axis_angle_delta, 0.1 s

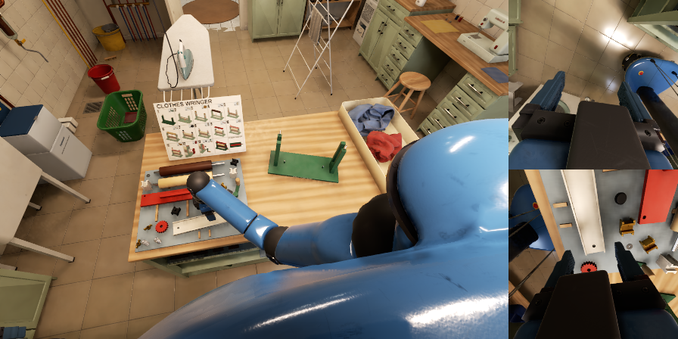R 477 -7 941, 1 0 -100, 98 -18 1, 72. L 321 669 981, 0 0 -100, 0 -100 0, 94. Base. Head -25 57. Camera 94 -29 1758, 50 -23 -84, -42 -91 0

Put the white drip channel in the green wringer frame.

right position: 0.2 1.8 -2.0; rotation: 0.28 0.96 0.00 1.8
base: 0.0 0.0 0.0
